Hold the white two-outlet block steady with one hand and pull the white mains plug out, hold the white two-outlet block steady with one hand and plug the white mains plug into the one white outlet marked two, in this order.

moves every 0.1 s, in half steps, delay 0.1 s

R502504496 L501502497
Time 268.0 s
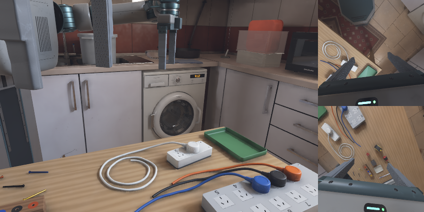C520 R481514318500600500472500404128e399463304 L513533456500600500528500596128e500479536

R502508496 L501506497
R502516496e501508502 L502516496e498514515
R501532497e501524502 L503532498e497530514
R501548497e501540502 L503548498e497546514
R502562496e501550502 L502562496e498558515
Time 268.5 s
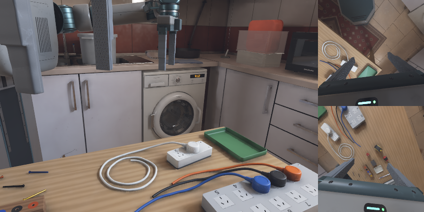C520 R481516318500600500472500404128e399465303 L513535456500600500528500596128e500480536

R502572496e500556500 L501570497e498564515
R502570496e500556500 L501570497e498564515
R501566497e501554502 L501564497e498560515
R502562499e501554502 L501560497e497560514
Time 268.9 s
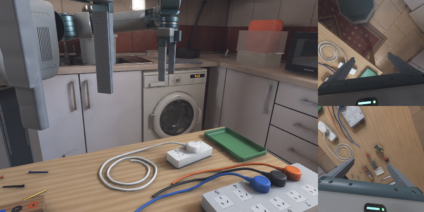C520 R481526318500600500472500404128e398474303 L514545456500600500528500596128e500490536

R502562499e502554503 L501560497e497560514
R503564498e502556503 L502562499e497562514
R502564496e502556503 L503564498e497562514
R502568496e501558502 L503566498e497564514
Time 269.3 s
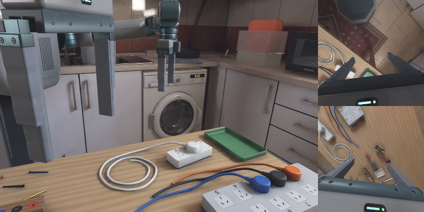C520 R481535318500600500472500404128e398483303 L513554456500600500528500596128e500499536

R501566497e501558502 L502566496e498564513
R501566497e501558502 L501564497e498562513
R501560497e501554502 L501560497e498560513
R501552497e502548503 L501550497e498552513
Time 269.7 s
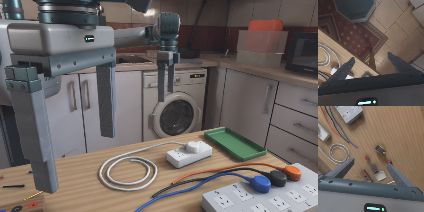C520 R481545318500600500472500404128e398493303 L514564456500600500528500596128e500509536

R503538498e503536505 L501536497e497540511
R503522498
hold
R501506497
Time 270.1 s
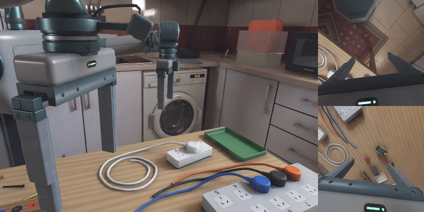C520 R481551318500600500472500404128e399500304 L513570456500600500528500596128e500516536

hold
hold
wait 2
R511506510500500500497 L505502490499494506500
R520508525500502500492 L511500479497488511500
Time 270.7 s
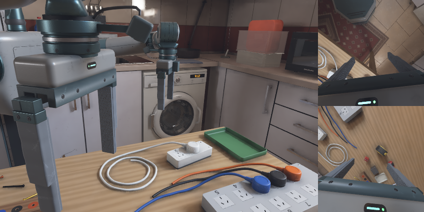C520 R481552318500600500472500404128e399501304 L513570456500600500528500596128e500516536

R535512546 L518498465496480517500
R547516561500504500494 L523498453495474522497
R556518576500504500500 L526496444492470526500
R561522584500506500494 L530496437490466530500
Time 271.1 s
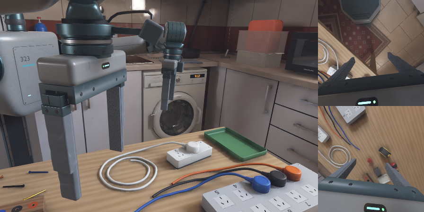C520 R485553324500600499471499404114e403500306 L516570452493600498519504598127e501517532

R564522590503506501500e576484543 L531496432490462530500
R565524591503506501494 L531496429488462531500
R567524590502506499500 L531498429489460532500
R565526591500506500494 L533498428489462532496
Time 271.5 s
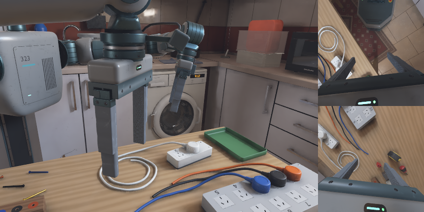C520 R494555338500600500468500405102e414499312 L520569442478597490498510599125e502519523

R565526591500506500500 L532500426489462532500
R565526591502506499495 L532500426491462531500
R565528591502506499500e578496565 L532502426490460530500
R565528591502506499493e575496569 L531502425490460530500
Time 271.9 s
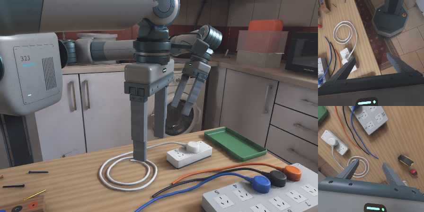C520 R504559352499600500465499406091e426499320 L525568431464591478476513596121e503523512

R565530591 L529506426488460531500
R564532590500506500494 L529510426489462532497
R564534590500506500500 L529514426489462532500
R564534590499506498495 L528516424491462531500
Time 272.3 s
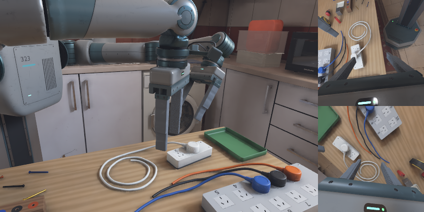C520 R514563367499600500462500408078e438499330 L530568420455582464453513588118e502526502

R564536590501506497500 L525522426491460531500
R563536588502506499495 L523526427490462530500
R559534581502506499500 L519532435490464530500
R554532572 L514534442491468527497
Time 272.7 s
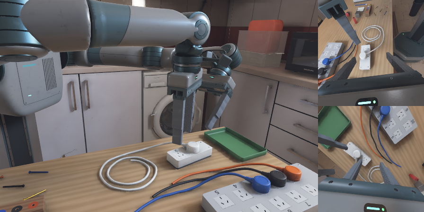C520 R524568382500600500459500409068e448502342 L534571408451571450434507575118e500531491

R543528558499504498500e543508570 L508532455494472520500
R532522544e533504557 L503526467495480515500
R521516527e520500540 L502516480496488509500
R510510513502500499497
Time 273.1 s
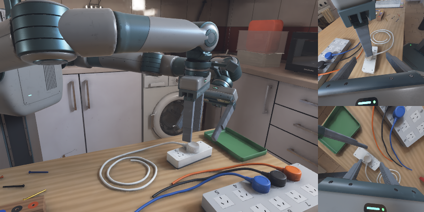C520 R531572392500600500457500410068e456505353 L535575401451563440423501564115e500537489

L503506493
hold
R501504497500500500500
hold
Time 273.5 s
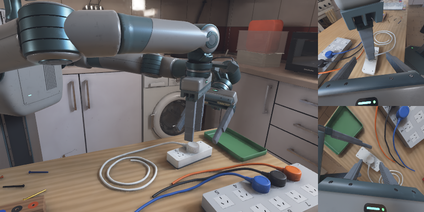C520 R532573394500600500457500410065e456505354 L535576400451561438421500562115e499538489

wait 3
L502504496
R502504496 L504506495
R504506495 L503508493
hold
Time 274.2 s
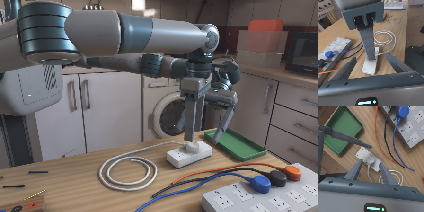C520 R532573394500600500457500410065e456505355 L535576400451561438421500562115e499538489

hold
hold
hold
R501520497500500500497 L502522496500500500497
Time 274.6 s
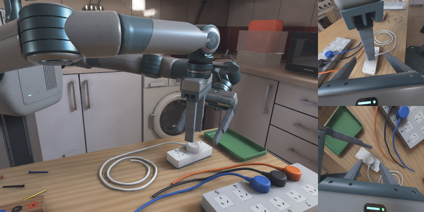C520 R533573394500600500457500410065e457505355 L535577399451561438421500562115e499538488

R501538497500502500495 L501540494500500500494
R501556497 L500560493
R501564497 L499568491
R499560498 L499562494
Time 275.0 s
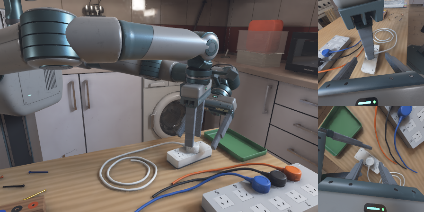C520 R533578394500600500456500410060e457507354 L535582399451561438421500562109e499541488

R499548498 L500550496
R502530499 L501534497
R502518499500500500497 L502518496500500500497
R502510499500500500497 L502510496
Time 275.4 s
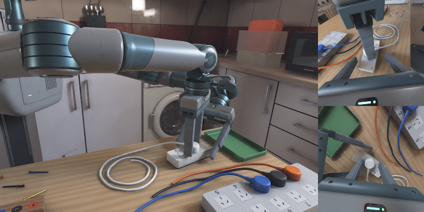C520 R532585394500600500456500410060e457511353 L534589399451561438421500562109e498545487

hold
L501504497503500501460
L502504499503500501460e505494511
R501502497 L502504499500500500460e507494512
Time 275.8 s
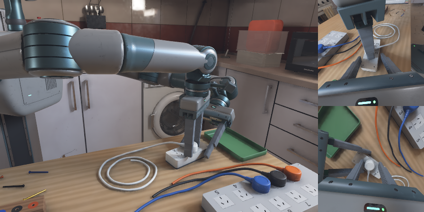C520 R533586394500600500456500410057e457512354 L534590398451561438421500562067e498546486

L503504498500500500490e504496514
L503504498500500500460
L502506496500500500490
L502512496502500499490
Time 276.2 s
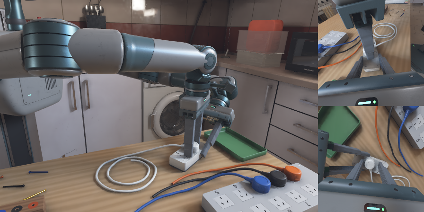C520 R532586394500600500456500410057e457512353 L534590399451561438422500562055e498545486

L503520498503500498490
L503528498505500497490
L503532498
L503534498
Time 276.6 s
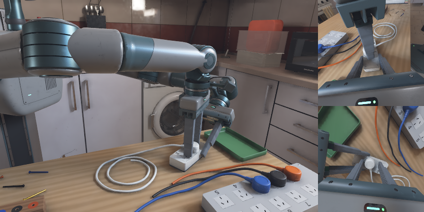C520 R532585394500600500456500410057e457512353 L534590399451561438422500562055e498544486

hold
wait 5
R505506497
hold
hold
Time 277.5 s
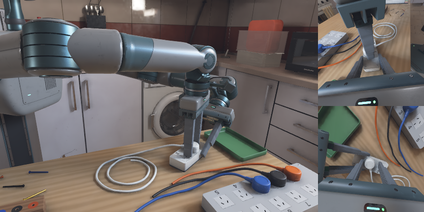C520 R532585394500600500456500410057e458512354 L534590399451561438422500562055e497544485

hold
R506502501
R508500505501500502460
R509500506501500502460
R507502503500500500460
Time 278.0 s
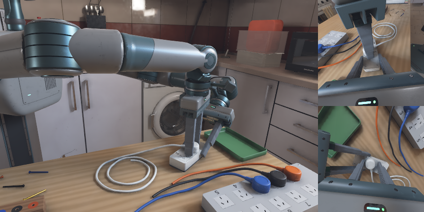C520 R533585395500600500456500410037e458512354 L534590399451561438422500562055e497544485

R506504499502500499490 L504534500
R506504499502500499490
R506504499502500499490
L503534498
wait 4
R503496498
R503490498500500500500
R502480496
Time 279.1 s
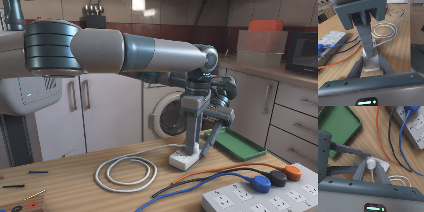C520 R533585395500600500456500410036e458512355 L534590399451561438422500562055e497544485

R503470498
R503460498 L504534500
R503456498
R502466499
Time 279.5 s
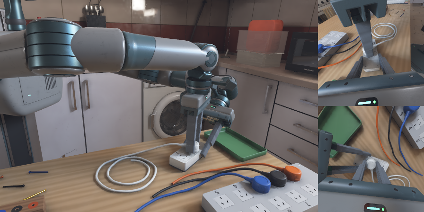C520 R533583395500600499456499410036e458511355 L534590399451561438422500562055e498545485

hold
R502506496 L503534498505500497500
hold
hold
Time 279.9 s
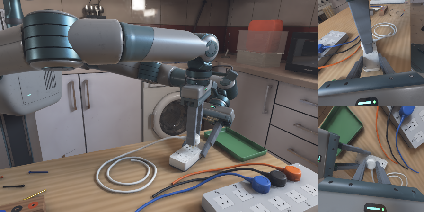C520 R533578395500600500456500410036e458509355 L534590399451561438422500562055e497544485

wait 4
R502506496
hold
hold
R492506484
R484506470
R473506456
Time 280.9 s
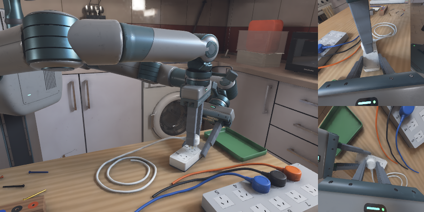C520 R533578394500600500456500410036e458509355 L534590399451561438422500562055e497544485

R467506450
R469510453501500502500
R475514464
R486514478
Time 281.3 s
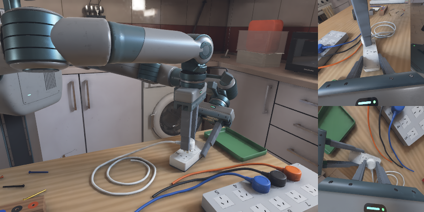C520 R528579387500600500456500410036e453508347 L534590399451561438422500562055e497544485

hold
hold
hold
R502510496
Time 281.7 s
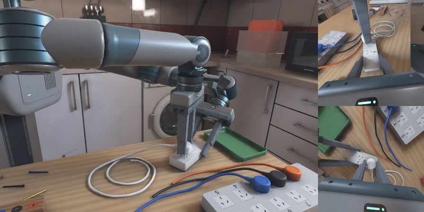C520 R526580385500600500456500410036e452509344 L534590399451561438422500562055e497544485

R502514496
R502516496
R502518496
R502520496e505496509
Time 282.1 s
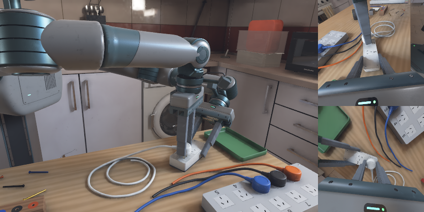C520 R526581385500600500456500410036e452509344 L534590399451561438422500562055e497544485

R502522496
hold
R502516496
hold
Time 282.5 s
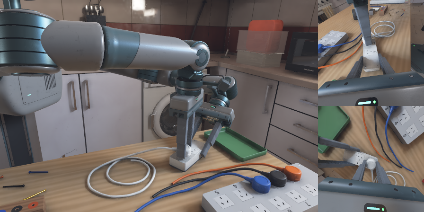C520 R525582385500600500456500410036e452509344 L534590399451561438422500562055e497544485

hold
R504524495
R504532495
R504540495
R504542495
R503546493
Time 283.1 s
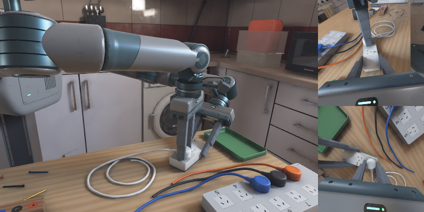C520 R526584385500600500456500410036e452510344 L534590399451561438421500562055e497544484

R503546493 L503534498
R503544493 L503532498
R503536493 L503530498
R503528493 L503526498
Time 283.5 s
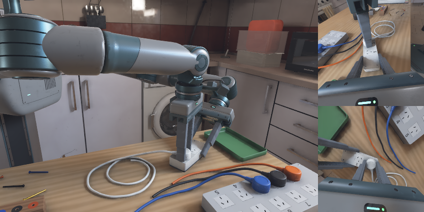C520 R526585385500600500456500410036e452511344 L534590399451561438421500562055e497544484

R503518493 L505522497503500498500
R503510493 L505518497
R503502493 L505514497502500499500
hold
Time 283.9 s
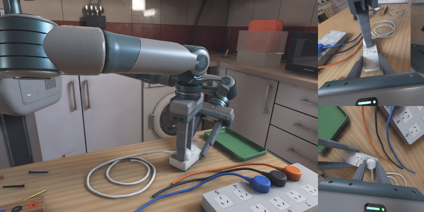C520 R526585385500600500456500410036e452511344 L534590399451561438421500562055e497545485

R502500496
L503514498
hold
hold
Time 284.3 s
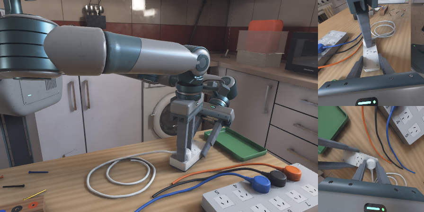C520 R526585385499600500456500410036e452511344 L534590399451561438421500562055e498545486

hold
R502504496 L503508498
R502508496500500500528 L502504496500500500527
hold
R501508497 L502502496
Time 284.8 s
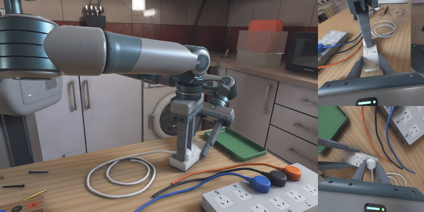C520 R526585385500600500456500410042e452511344 L534590399451561438421500562063e498545487

hold
R499502498500500500503 L503500498
R501486497 L502486499
R500466493500500500503 L503468501500500500504
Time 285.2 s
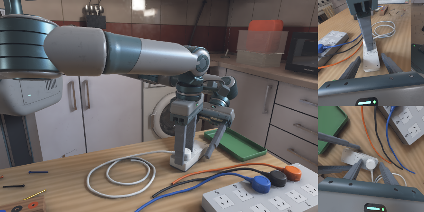C520 R526586385500600500456499410067e452511344 L534590398451561438421500562082e498545487

R499436484 L502440503
R495414473500500500503 L504420510500500500503
R492402456 L503406517
R489404444e475446490 L505404523e515448543
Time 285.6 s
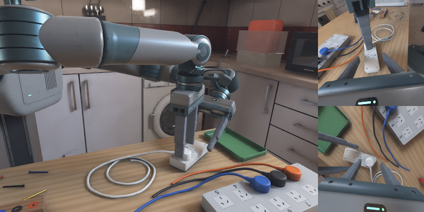C520 R526577383500600499456499410073e450507343 L535582399451561438421500562089e499541490

R488422442e477454489 L505416527
R489442448e480464491 L503436524
R493468462501500502500 L503462517
L502482508
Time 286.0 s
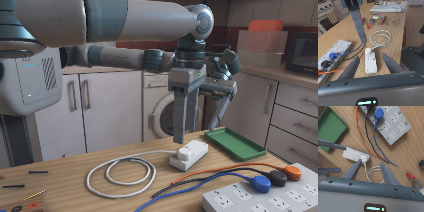C520 R524563375500600500456500410073e446500340 L535567403452561438421500562089e501534495

hold
hold
R501502497
hold
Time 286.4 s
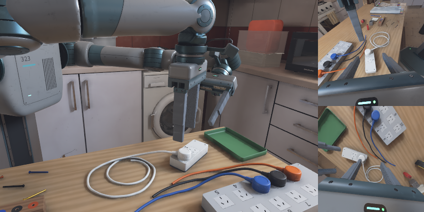C520 R523561373500600500456500410073e445499339 L535565405451561438421500562089e501533496

hold
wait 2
R500502500
hold
hold
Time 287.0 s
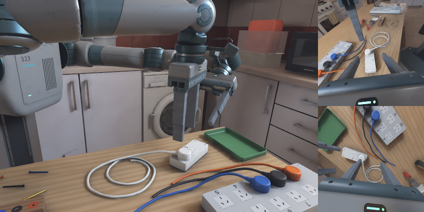C520 R523561373499600500456500410073e445499339 L535565405451561438421500562089e501533496

hold
hold
hold
hold
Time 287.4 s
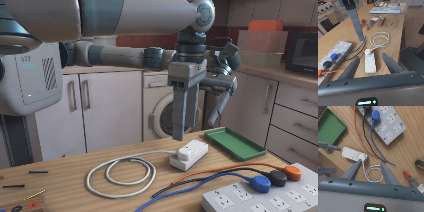C520 R523560373499600500456500410073e445499339 L535565405451561438421500562089e501533496

hold
hold
hold
hold
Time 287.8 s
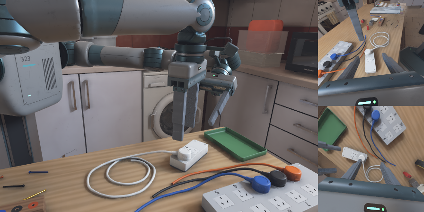C520 R523560373499600500456500410073e445499339 L535565405451561438421500562089e501533496

done
